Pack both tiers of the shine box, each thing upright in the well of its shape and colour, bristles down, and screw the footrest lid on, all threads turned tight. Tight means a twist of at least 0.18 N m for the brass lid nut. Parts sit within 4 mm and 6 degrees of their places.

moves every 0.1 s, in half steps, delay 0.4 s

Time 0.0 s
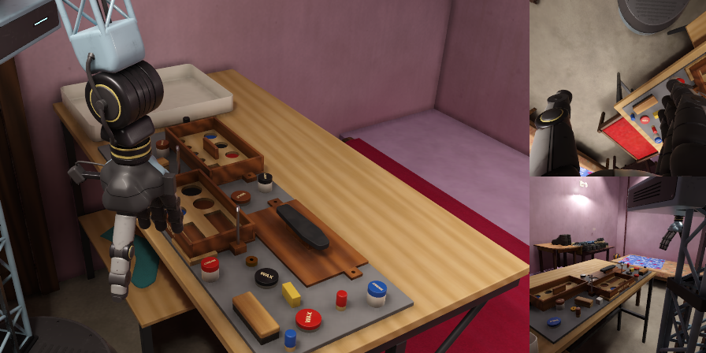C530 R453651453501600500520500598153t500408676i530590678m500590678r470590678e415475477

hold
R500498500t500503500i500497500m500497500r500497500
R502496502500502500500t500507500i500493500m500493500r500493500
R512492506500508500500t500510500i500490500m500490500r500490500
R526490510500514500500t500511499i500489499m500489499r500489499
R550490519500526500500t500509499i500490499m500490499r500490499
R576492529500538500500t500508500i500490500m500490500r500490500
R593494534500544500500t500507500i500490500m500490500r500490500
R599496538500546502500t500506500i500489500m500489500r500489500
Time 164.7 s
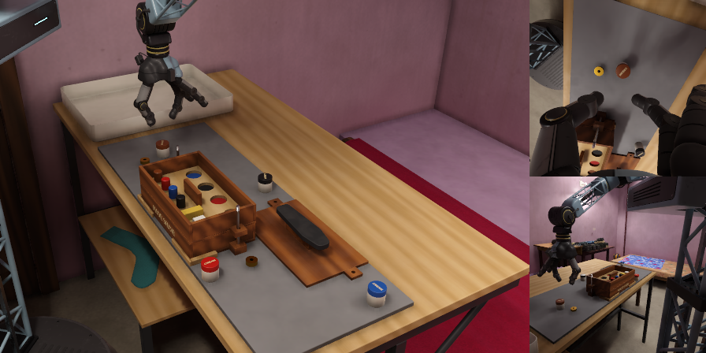C530 R430681649500600500576501565048t500464676i530622659m500535678r470624657e472547559

hold
R500502498
hold
hold
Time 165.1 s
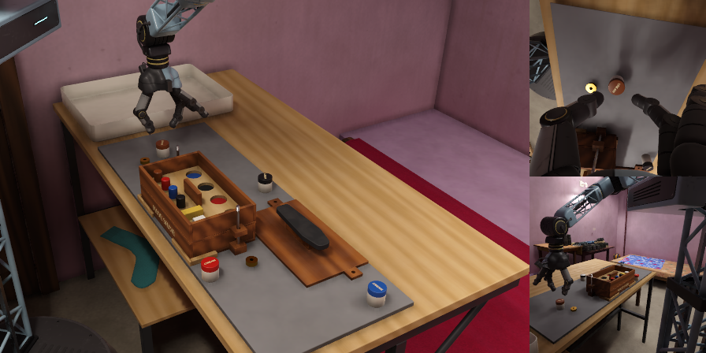C530 R429691654500600499582501557048t500464676i530622659m500535678r470624657e471557568

hold
R500518498
R500536496
R500542498
R502540498e498534502
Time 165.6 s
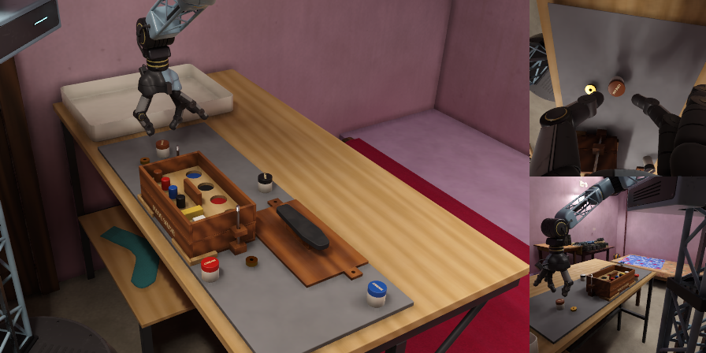C530 R429692654500600500582500557048t500464676i530622659m500535678r470624657e471558568

R500534498
R500524498
R500512500
hold
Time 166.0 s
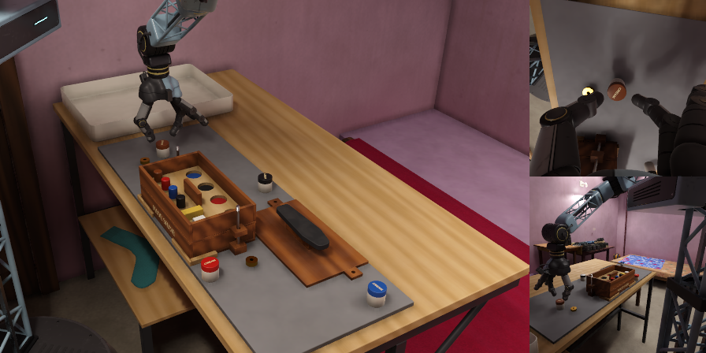C530 R429698654499600500582500557048t500464676i530622659m500535678r470624657e470562569

hold
Rt500501500i500503497m500499500
Rt500505500m500495500
Rt500508500m500492500
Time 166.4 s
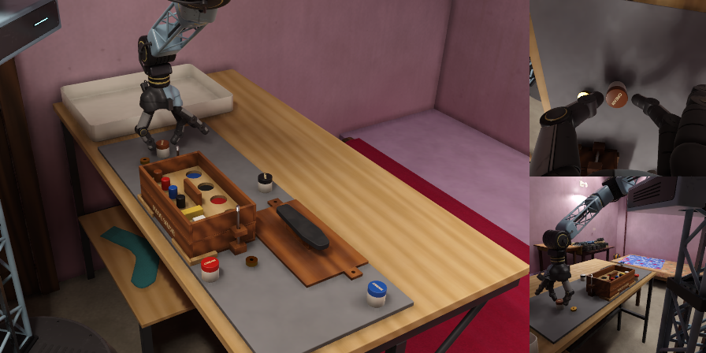C530 R429704654500600500582500557048t500464676i530622659m500535678r470624657e470567569

Rt500510500m500489500
Rt500503499i500503497m500496499r500499501
Rt500505498i500499500m500492497r500496504
Rt500508497i500496503m500486495r500493506
Rt500509497i500493505r500492506
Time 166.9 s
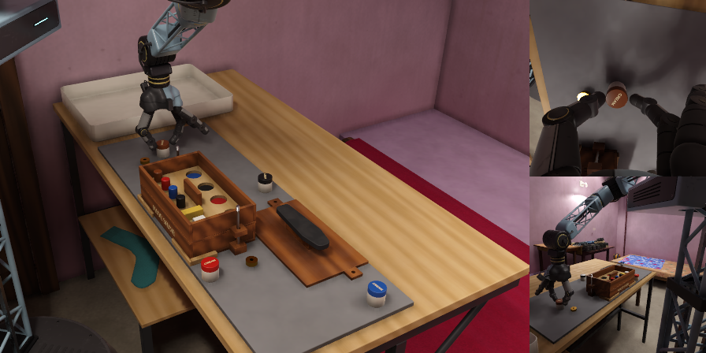C530 R429704654500600500582500557038t500468676i530621660m500529678r470624657e470567569

R498494500t500511497i500495504m500484495r500492506
R500472500500502498500i500497502r500492506
R502446498500506498500i500499501r500492505
R502418492500512498500r500492505e506444480
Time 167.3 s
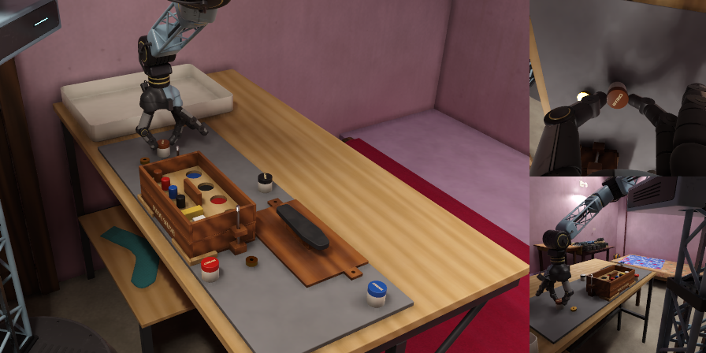C530 R429704654500600500582500557033t500470675i530615665m500527677r470620661e470567569

R506402484498518498500i500497502r500492505
R516400472498520498500i500498501r500492505e505426458
R523408458498520498500r500492505e505430440
R533422439498520496500i500499501r500491504e503434428
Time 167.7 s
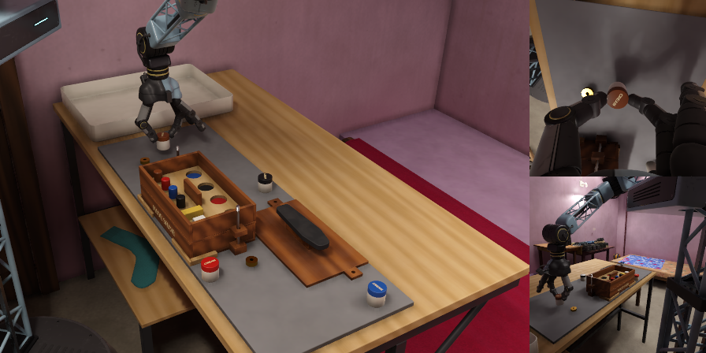C530 R429696654501600500584499555033t500471675i530609669m500526677r470610668e470562569

R541440423498520496500i500497502r500493503e501442416
R547462413498520498500
R550482407500522498500i500499500r500498501
R550494405500522498500
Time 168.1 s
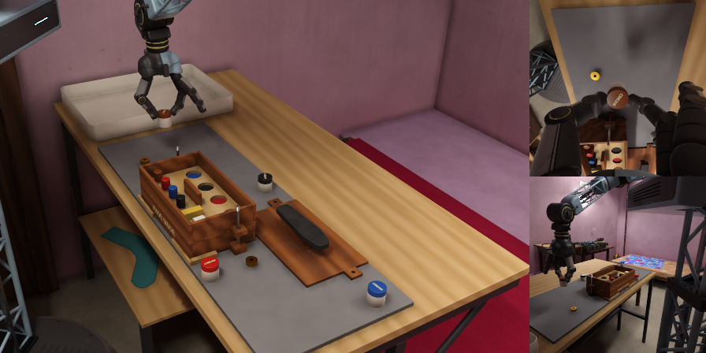C530 R433675646503600500591497541033t500471675i530607671m500526677r470601674e472547559

R552498403498520496500i500499500e488480404
R552500405498520496500i500496502
R550500405500520496500i500495503
R550500405500520496500e476480408
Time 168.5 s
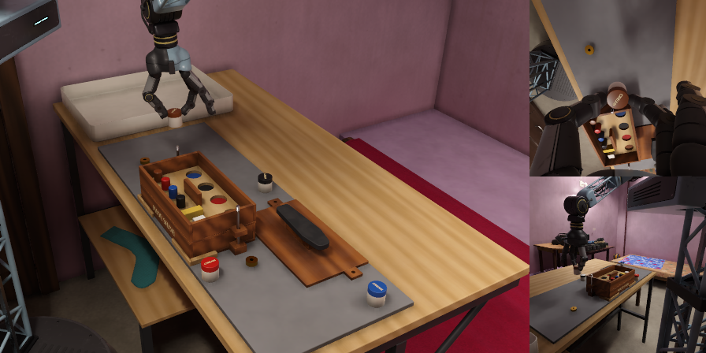C530 R444668627506600499596495526033t500471675i530604672m500526677r470595676e471536539

R550500403500520496500i500496502e472484408
R552500405500520496500e471482412
R552498405500520496500e467482419
R552500405500522496500
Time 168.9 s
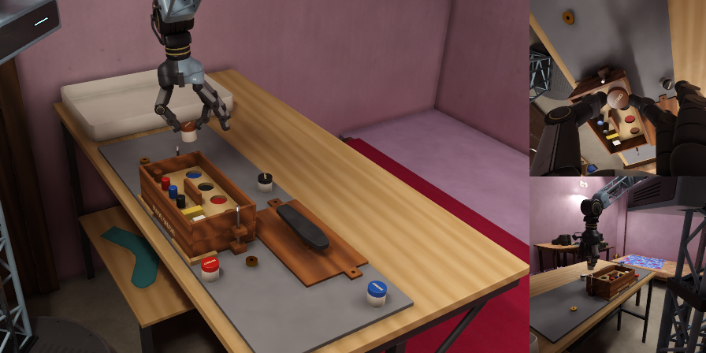C530 R455668606508600498599492511033t500471675i530601674m500526677r470594676e468531518

R552502405500522494500i500499500
R550506405502520494500e461490427
R548514407502520496500e461502427
R547528415502520496500i500498501e469516439
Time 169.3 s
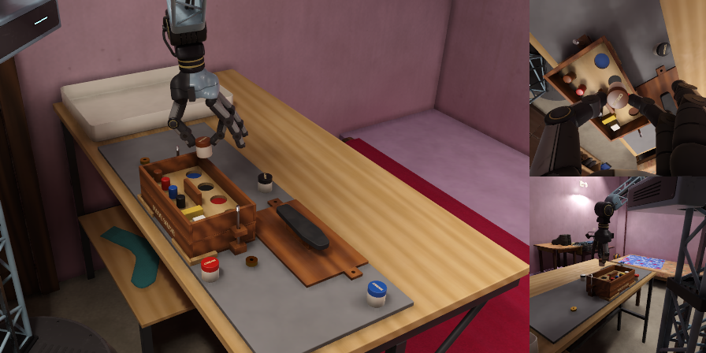C530 R466668585511599497599489495033t500471675i530598675m500526677r470594676e461527498

R541540427500518496500e479526452
R527550452500514496500
R516552474500512496500
R506544488
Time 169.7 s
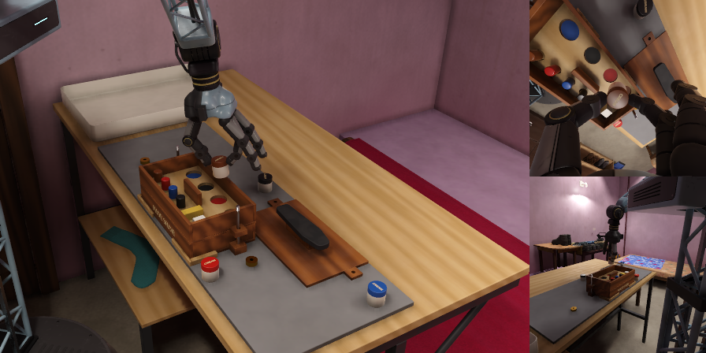C530 R478670564513599496597486479033t500471675i530597676m500526677r470594676e452526482

R500532496500502498500
R498516500
hold
hold
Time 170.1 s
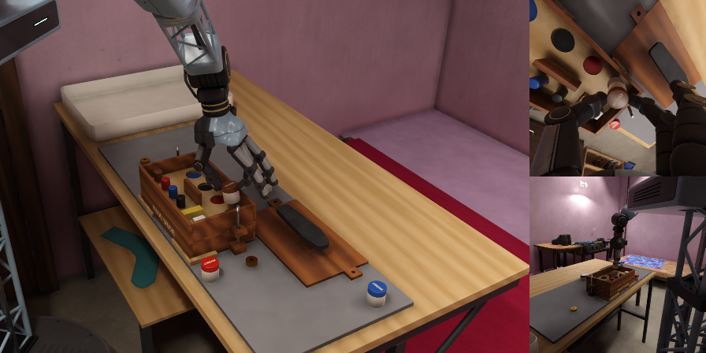C530 R483681555515599495594485469033t500471675i530595676m500526677r470594676e450533476

hold
R500500500
hold
hold
hold
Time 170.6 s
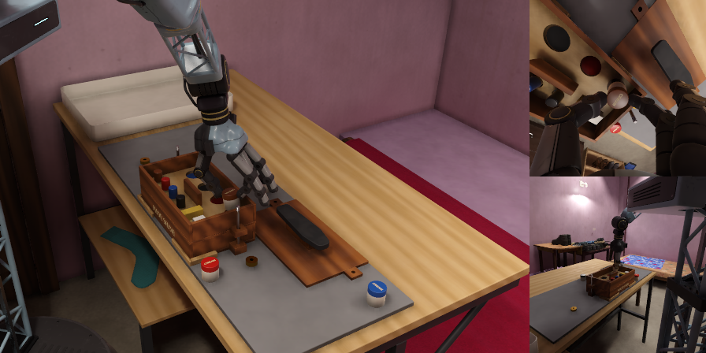C530 R483684554515599495594484469033t500471675i530595677m500526677r470594676e451537476

R498506500502500500500
R498512500504500498500
R498516498e496522488
R498516498
R500516500
R500512502
R500506500
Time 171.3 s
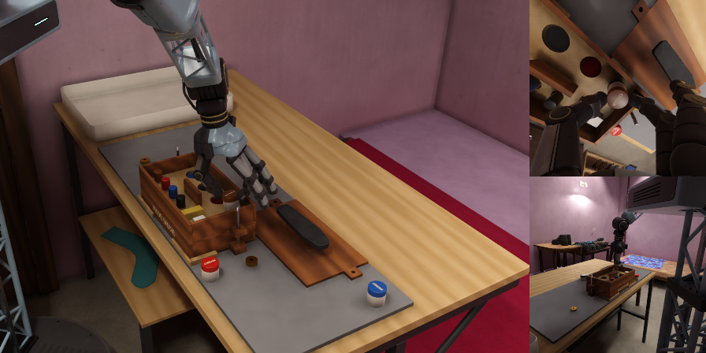C530 R483686554516599497594484469033t500471675i530595677m500526677r470594676e451538475

R500502500
R500500500
hold
hold
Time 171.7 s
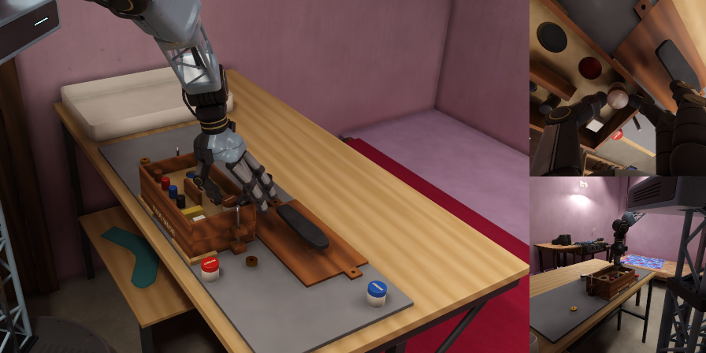C530 R483689554516599497594484469033t500471675i530595677m500526677r470594676e451542474

Rt500505499m500492498
Rt500501500m500499500
Rt500499500m500501500
hold
Rt500499500m500500499
Rt500499500m500501500
Rt500498500m500501500
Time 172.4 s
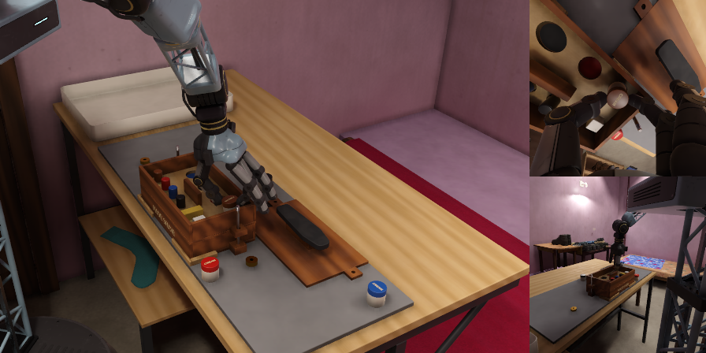C530 R483689554516599497594483469034t500470675i530595677m500527677r470594676e451542474

hold
Rt500499500e504490508
Re515468532
Re521452548
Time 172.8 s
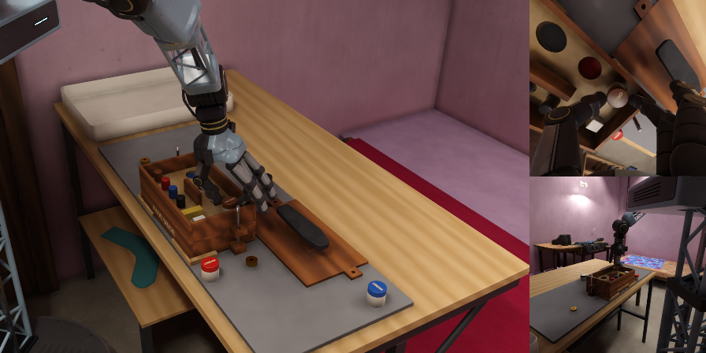C530 R483689554516599497594483469037t500469675i530595677m500529677r470594676e451542474

Re521448552
Re519450554
Re517452554
Re517456558
